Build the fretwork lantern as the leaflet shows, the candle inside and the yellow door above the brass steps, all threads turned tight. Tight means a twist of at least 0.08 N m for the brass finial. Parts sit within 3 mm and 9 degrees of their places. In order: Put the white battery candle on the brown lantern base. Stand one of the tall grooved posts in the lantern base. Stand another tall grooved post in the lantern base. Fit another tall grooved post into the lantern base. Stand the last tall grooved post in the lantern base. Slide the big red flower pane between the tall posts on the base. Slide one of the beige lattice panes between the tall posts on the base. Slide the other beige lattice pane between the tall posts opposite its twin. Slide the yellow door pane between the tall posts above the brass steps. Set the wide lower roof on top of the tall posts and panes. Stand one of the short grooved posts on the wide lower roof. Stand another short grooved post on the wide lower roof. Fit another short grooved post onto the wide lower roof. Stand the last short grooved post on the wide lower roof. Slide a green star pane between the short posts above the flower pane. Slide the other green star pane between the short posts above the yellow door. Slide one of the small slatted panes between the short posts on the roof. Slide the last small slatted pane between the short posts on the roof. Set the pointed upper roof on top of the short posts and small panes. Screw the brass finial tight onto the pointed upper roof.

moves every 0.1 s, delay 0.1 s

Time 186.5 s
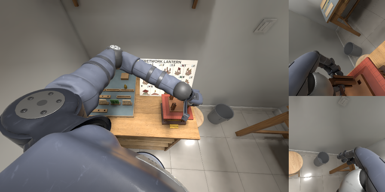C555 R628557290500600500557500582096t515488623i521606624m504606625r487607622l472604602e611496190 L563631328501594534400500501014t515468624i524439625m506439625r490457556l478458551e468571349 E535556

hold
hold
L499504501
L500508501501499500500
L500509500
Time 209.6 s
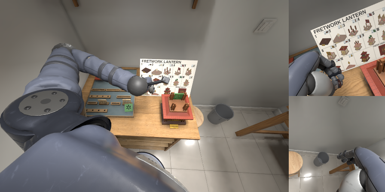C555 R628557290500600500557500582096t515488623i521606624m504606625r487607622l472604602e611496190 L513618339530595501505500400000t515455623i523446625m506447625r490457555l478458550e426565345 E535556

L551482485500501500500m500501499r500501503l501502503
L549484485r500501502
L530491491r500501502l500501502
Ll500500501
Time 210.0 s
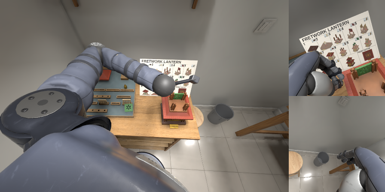C555 R628557290500600500557500582096t515488623i521606624m504606625r487607622l472604602e611496190 L535611333529596501504499400000t515456624i524446625m506447625r490458559l479460553e454568350 E535556

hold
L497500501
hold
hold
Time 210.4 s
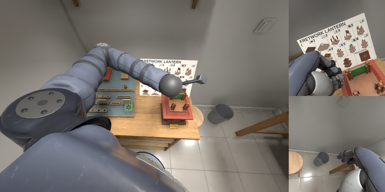C555 R628557290500600500557500582096t515488623i521606624m504606625r487607622l472604602e611496190 L537610332530596501504500400000t515456624i524446625m506447625r490459560l478460554e457568350 E535556

hold
Li499499501
Lt499508502i500490503m500505495
Lt500520504i498472504m499513479r500500502l501500501
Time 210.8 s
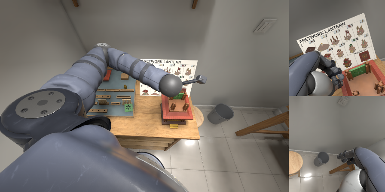C555 R628557290500600500557500582096t515488623i521606624m504606625r487607622l472604602e611496190 L537610333530596501504500400000t515456624i524445625m506447625r490459560l478460554e457568350 E535556

Lt498541502i496463501m500511463l500500502
Lt500545498i493465497m501504460r500500502l501502503
Lt501535496i494476495m501498476r500500502l500502503
Li496488496r500500502l500501502
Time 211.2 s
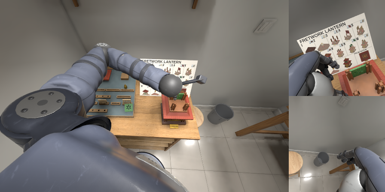C555 R628557290500600500557500582096t515488623i521606624m504606625r487607622l472604602e611496190 L537610333530595501504500400045t514494627i520407628m506460586r490459562l479461557e457568350 E535556

Lt500507498m500498496r500500502
Lr500500502l500499501
L498501500500501501500t499493501i499505500r500501502
L494505502502503502500t500489501i499504500
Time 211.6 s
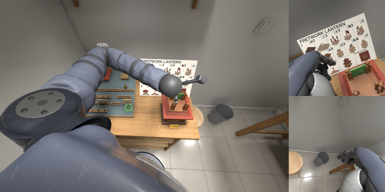C555 R628557290500600500557500582096t515488623i521606624m504606625r487607622l472604602e611496190 L537610333530595501504500400069t515512623i516399625m506457575r490459565l478461559e457568350 E535556

L489509503504506503500t500493501
L484514505505510505500t500495500
L479518506506512507500t500496500i500496498
L476520507507514508500i500496498
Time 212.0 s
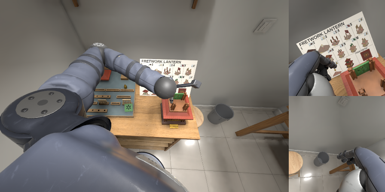C555 R628557290500600500557500582096t515488623i521606624m504606625r487607622l472604602e611496190 L533614334525597503495504400055t515502625i515407627m506456575r490460566l478461559e451568350 E535556

L475521507507514508500t500498500m500500499
L475521507507514508500i500493498
L476521507508514508500i500496498e471494496
L476521507508514508500i500496498
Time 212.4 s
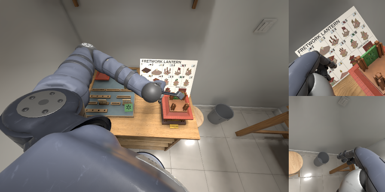C555 R628557290500600500557500582096t515488623i521606624m504606625r487607622l472604602e611496190 L522623337514599509474513404052t515498624i515406627m506456574r490460566l478461559e439568348 E535556

L476520507507514508500m500500501
L476520507507514508500i500496498
L476521507507513507500
L476521506507513507500t500499500i500493498
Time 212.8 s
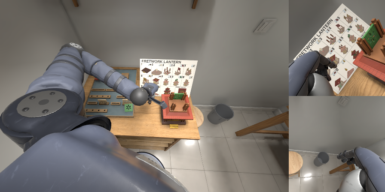C555 R628557290500600500557500582096t515488623i521606624m504606625r487607622l472604602e611496190 L511632341505598518452519414052t515498624i515407627m506457574r490460566l478461559e427566345 E535556

L476520506507513508500t500493501i500499500m500500498r500500499l501500499
L476520506507513508500t500487500i500505501m500500497r500500497l501500497
L477520506507513507500t500502500i500494499m500500501r499500500l500500501
L477520507507513507500i500496498m500500502r500500501e483495491
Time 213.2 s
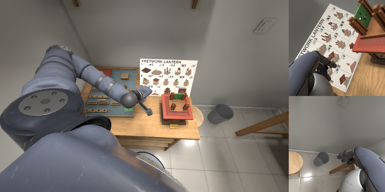C555 R628557290500600500557500582096t515488623i521606624m504606625r487607622l472604602e611496190 L501641344499596528434520427045t515492625i515407627m506456573r490460565l479461558e417565341 E535556

L477520506506513508500i500496498l500500502e485494492
L477520507506513507500i500498499
L477520506507513507500
L476520506507513507500i500496498e484501488
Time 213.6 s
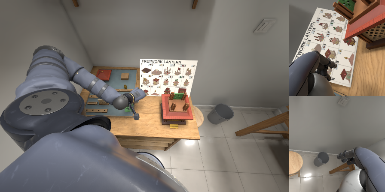C555 R628557290500600500557500582096t515488623i521606624m504606625r487607622l472604602e611496190 L491649347495592538419519444051t515498625i515407627m506456575r490460566l479461560e410563337 E535556

L477519506506513507500i500493498
L477520506506513507500t500494500i500499499m500500498r500500499l500500499
L478520506507513507500t500488500i500505501m500500497r500500497l501500497
L477520506507512507500t500486500i500508501m500500497e490502491
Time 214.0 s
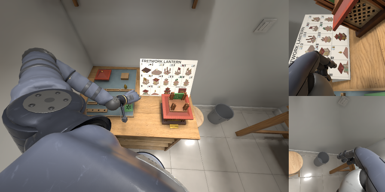C555 R628557290500600500557500582096t515488623i521606624m504606625r487607622l472604602e611496190 L481657350494587548408514463050t515497625i515406627m506456574r490460566l479461559e405563332 E535556

L478521506506512507500t500506500i500490498m500500502r500500502l500500501e494504493
L479524505506511507500i500491497
L484525505505509505500i500494497m500500502
L490523503503506503500t500504499i500499499
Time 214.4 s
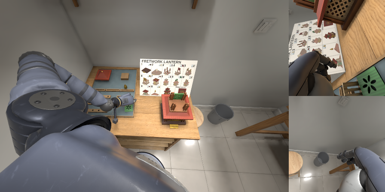C555 R628557290500600500557500582096t515488623i521606624m504606625r487607622l472604602e611496190 L471667353494581558402507481049t515495625i515404627m506457574r490460566l479461559e403565330 E535556

L496518501
L499509500i500503500
Lt500495501i500505501m500500499r500500499
Lt500501500i500500499m500500499
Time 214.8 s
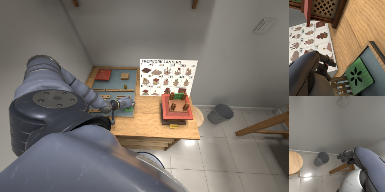C555 R628557290500600500557500582096t515488623i521606624m504606625r487607622l472604602e611496190 L469675354495580560401505486053t515499624i515405626m506456574r490460566l479461559e405569331 E535556

Lt500498500i499500500m501500500
L500502500500501501500t500501499i500498499m500500501
L499508499500503501500t500499500i500501500
L499513498500504501500i500502500m500500499l500500499
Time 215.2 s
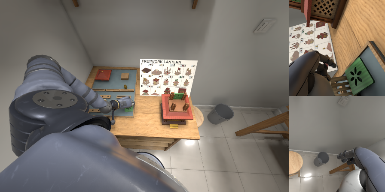C555 R628557290500600500557500582096t515488623i521606624m504606625r487607622l472604602e611496190 L469675354495580560401504487050t515496624i515406626m507456574r490460566l479461559e405569331 E535556

L499515497500504501500i500501500m499500500l501500500
L500514498t500498500i500501500m500500499
L500511499m500500499r500500499l500500499
L500508500
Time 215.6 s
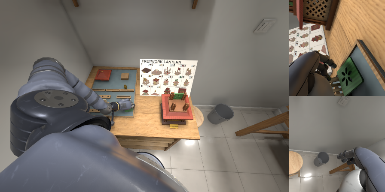C555 R628557290500600500557500582096t515488623i521606624m504606625r487607622l472604602e611496190 L468681353497580561400503492049t515496624i515408626m506456574r490460566l479461559e407572332 E535556

Lt500502500i500502500m500500501r500500501l500500501
L501501500t500502500
Lt500498500
Lt500496500i500505500
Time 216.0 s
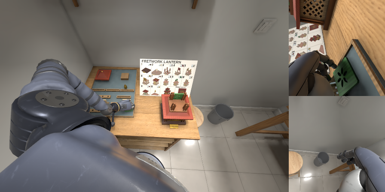C555 R628557290500600500557500582096t515488623i521606624m504606625r487607622l472604602e611496190 L468683353497580561400503492048t515496624i515409625m506456574r490460566l479461559e409574332 E535556

Lt500495500
Lt500496500i500504500
Lt500496500i500505500
Lt500496500
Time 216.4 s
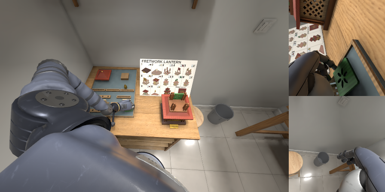C555 R628557290500600500557500582096t515488623i521606624m504606625r487607622l472604602e611496190 L468683353497580561400503491041t515491624i515414625m506456574r490460566l479461560e409574332 E535556

Lt500499500i500501500m500500499r500500499l500500499
hold
Lm500500498r500500498
Li500501500l500500499
hold
L499500497
L498499493
L496499490500501500500
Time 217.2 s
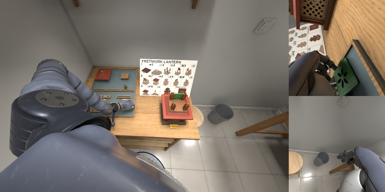C555 R628557290500600500557500582096t515488623i521606624m504606625r487607622l472604602e611496190 L468683353497580561400503491040t515491624i515415625m506456572r490460564l478461558e408574332 E535556

L496499489500503500500
L495500489500505500500
L494500490500506500500
L495500491500506500500
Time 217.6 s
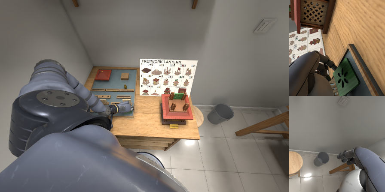C555 R628557290500600500557500582096t515488623i521606624m504606625r487607622l472604602e611496190 L467683348500579561400503496040t515491624i515415625m506456572r490460564l478461558e407573331 E535556

L497500491500504500500
L499500492500502500500
L500498494
L500496495
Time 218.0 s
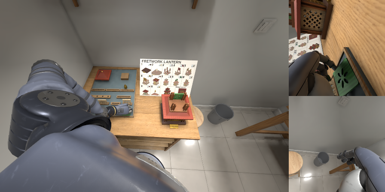C555 R628557290500600500557500582096t515488623i521606624m504606625r487607622l472604602e611496190 L465683345503579561400503502040t515491624i515415625m506456572r490460564l478461558e406573330 E535556

L500494496
L500493496
L500493495
L500494495
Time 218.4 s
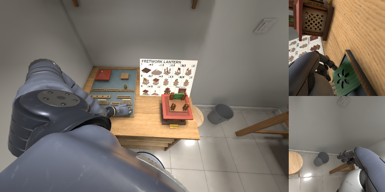C555 R628557290500600500557500582096t515488623i521606624m504606625r487607622l472604602e611496190 L465680343503579561400503502040t515491624i515415625m506456572r490460564l478461558e404571329 E535556

L500495495
L500496496
hold
hold
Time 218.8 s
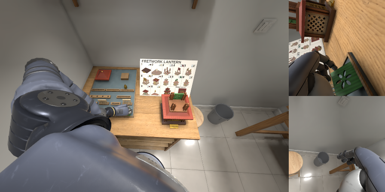C555 R628557290500600500557500582096t515488623i521606624m504606625r487607622l472604602e611496190 L466678341503579561400503502040t515491624i515415625m506456572r490460564l478461558e403570329 E535556

L500499498503500501500
L500499496507500501500
L500498493510500501500
L500497491512499501500
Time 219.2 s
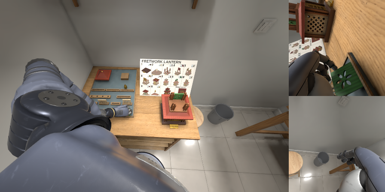C555 R628557290500600500557500582096t515488623i521606624m504606625r487607622l472604602e611496190 L465678340503576564400502502040t515491624i515415625m506456572r490460564l478461558e403571329 E535556

L500498490513499500500
L500499491514500500500
L500499491514500500500
L500500491513500500500
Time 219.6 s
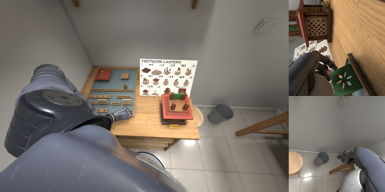C555 R628557290500600500557500582096t515488623i521606624m504606625r487607622l472604602e611496190 L465676337502563578400501501040t515491624i515415625m506456572r490460564l478461558e406578328 E535556

L500501491513500500500
L500501491512500500500
L500501492510500500500
L500501495508500500500
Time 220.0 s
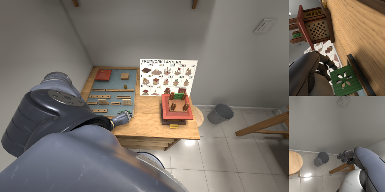C555 R628557290500600500557500582096t515488623i521606624m504606625r487607622l472604602e611496190 L465676333502547588400501502040t515491624i515415625m506456572r490460564l478461558e409586326 E535556

L500501497
hold
hold
hold
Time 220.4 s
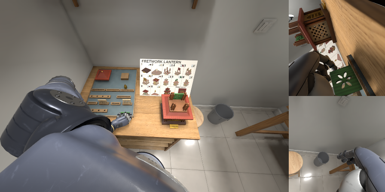C555 R628557290500600500557500582096t515488623i521606624m504606625r487607622l472604602e611496190 L465676332502541591400501502040t515491624i515415625m506456572r490460564l478461558e411589325 E535556

hold
Lt500501500i500499500
Lt500503500i500497500
Lt500504500i500496500
Lt500505500i500495500
Lt500504500m500500501r500500501l500500501
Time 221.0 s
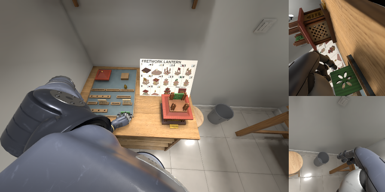C555 R628557290500600500557500582096t515488623i521606624m504606625r487607622l472604602e611496190 L465676332502541591400501502045t515494624i515412625m506456572r490460564l478461558e411589325 E535556

Lt500503500m500500502
Lr500500501
hold
L500499500r500500501
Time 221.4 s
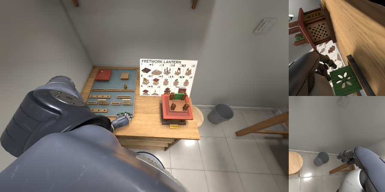C555 R628557290500600500557500582096t515488623i521606624m504606625r487607622l472604602e611496190 L465676332502541591400501502049t515497624i515409625m506456574r490460565l478461559e411589325 E535556

L500492500
L500484500
L500480500
L500479500
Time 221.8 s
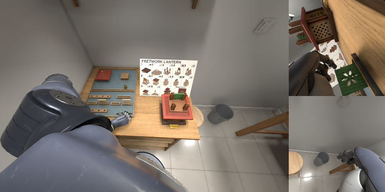C555 R628557290500600500557500582096t515488623i521606624m504606625r487607622l472604602e611496190 L465671332502541591400500502049t515497624i515409625m506456574r490460566l478461559e409587325 E535556

L500480501
L500483501
L500490500
hold
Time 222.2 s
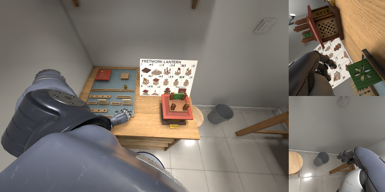C555 R628557290500600500557500582096t515488623i521606624m504606625r487607622l472604602e611496190 L465664332502541591400500502049t515497624i515409625m506456574r490460566l478461559e405581325 E535556

hold
hold
Lt500501500i501499500m500500501
Lt500504500i502495500m499499511
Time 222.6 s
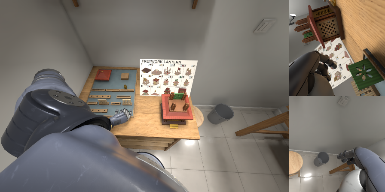C555 R628557290500600500557500582096t515488623i521606624m504606625r487607622l472604602e611496190 L465663332502541591400501502050t515497624i515409625m506456574r490460566l478461559e404580325 E535556

Lt500509500i505490500m499490532
Lt500512499i506489499m499461546
Lt500510498i506493499m501441536
Li504495499m501457516
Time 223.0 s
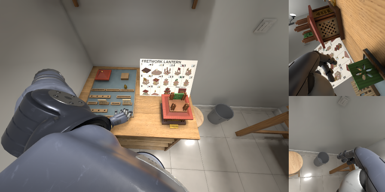C555 R628557290500600500557500582096t515488623i521606624m504606625r487607622l472604602e611496190 L465663332502541591400501502078t515509624i521398625m505432618r490460566l478461559e404580325 E535556

Lm501476501
Lm501490499
hold
Lm500497500
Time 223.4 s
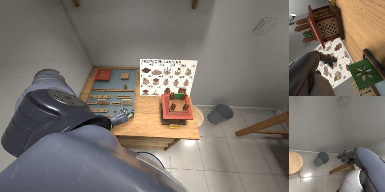C555 R628557290500600500557500582096t515488623i521606624m504606625r487607622l472604602e611496190 L465663332502541591400501502096t515512623i524394624m506395625r490460566l478461559e404580325 E535556

L500500500499499499500t500487502i500507501m500510500
L501499500498496497500t500482502i500512501m500513500e503501503
L501498500495493495500t500484501i500513500m500512500
L501498501493491493500t500489500i500512500m500512500
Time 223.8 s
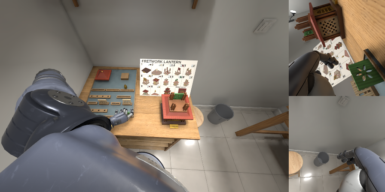C555 R628557290500600500557500582096t515488623i521606624m504606625r487607622l472604602e611496190 L466663332500543590400504498078t515498625i524404625m506405625r490460566l478461559e405580326 E535556

L501498501491489491500t500488500i500512500m500512500
L501498501491488490500t500485500i500513500m500512500
L501497501491488491500t500488500i500512500m500512500
L500497501491488491500t500491500i500512500m500512500
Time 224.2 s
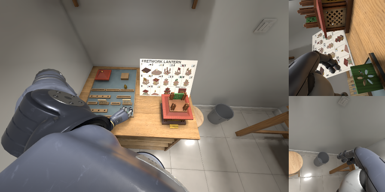C555 R628557290500600500557500582096t515488623i521606624m504606625r487607622l472604602e611496190 L465663332492555583403515480047t515482625i524420625m506420625r490460566l478461559e405580326 E535556

L500497502491488491500t500491500i500512500m500512500
L500498502491488491500t501498500i500502500m500501500
L501498501491488491500t501486496i499506498m500506498r500500498l501500499
L501498501491489491500t500498500i500502500m500501500r499500500l501500500
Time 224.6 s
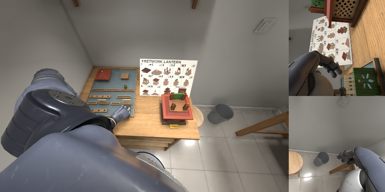C555 R628557290500600500557500582096t515488623i521606624m504606625r487607622l472604602e611496190 L465662333486567573411524461028t515474625i524431625m506430625r490460566l478461559e404580325 E535556

L500498501491489491500t501489497i500507499m500507498r500500499l500500499
L500498502492489491500t500504501i501499501m500500501r500500501l500500501
L500497502492489491500t500498500i500501500m500501500
L500497502491489491500t501491498i499504499m500505499r500499498l500500498
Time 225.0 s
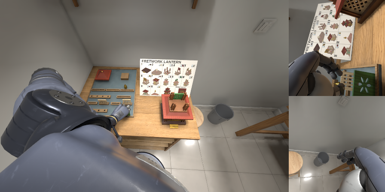C555 R628557290500600500557500582096t515488623i521606624m504606625r487607622l472604602e611496190 L466662333485578561423529444017t516467623i524435625m506435624r490460566l479461559e403579325 E535556

L500498501491489491500t500504501i500500501m500500501r500500501l500500501
L500498502492489492500i500498501r500500501l500500501e501496503
L500498502492489492500
L500498502492489492500
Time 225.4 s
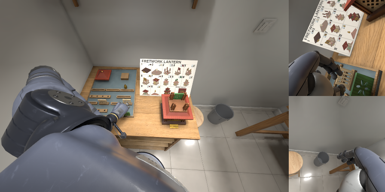C555 R628557290500600500557500582096t515488623i521606624m504606625r487607622l472604602e611496190 L466661333487587548437530428020t515470624i523435626m506435625r490460566l478461560e403576326 E535556

L499498501492489492500
L499498501492489491500
L499499501492489491500
L499499502492490492500
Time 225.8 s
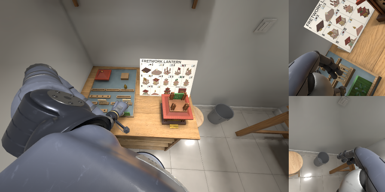C555 R628557290500600500557500582096t515488623i521606624m504606625r487607622l472604602e611496190 L466660333492593535454528415022t515472624i523434626m506435626r490460566l478461560e401574326 E535556

L499498502492490492500
L500498502492490492500
L499499501492490492500
L499498502492489492500
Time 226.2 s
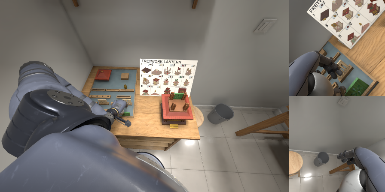C555 R628557290500600500557500582096t515488623i521606624m504606625r487607622l472604602e611496190 L466660333499597523471521407022t515472624i523434626m506434626r490460566l478461560e400571325 E535556

L499498501492489492500
L499498502492490492500
L499499502492490492500
L499499501492490492500
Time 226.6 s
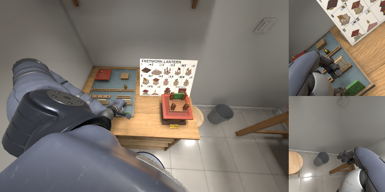C555 R628557290500600500557500582096t515488623i521606624m504606625r487607622l472604602e611496190 L465659334508599511488512401022t515472624i523434626m506434626r490460566l478461560e398567325 E535556

L499499501492490492500
L499499501493492493500
L499501501495494495500
L499505501498496497500
